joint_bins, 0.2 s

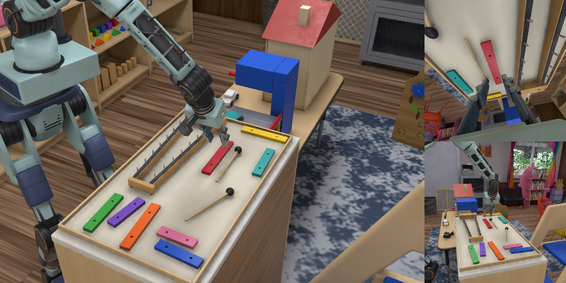R joints 1 56 22 87 14 43 -107, 536 251 92, -14 44 -89, -95 -31 0, 38. Torso joints 386. Camera 1306 -585 888, -56 59 -58, 73 69 0

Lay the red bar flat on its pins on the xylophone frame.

129 130 129 128 129 127 127 69 128
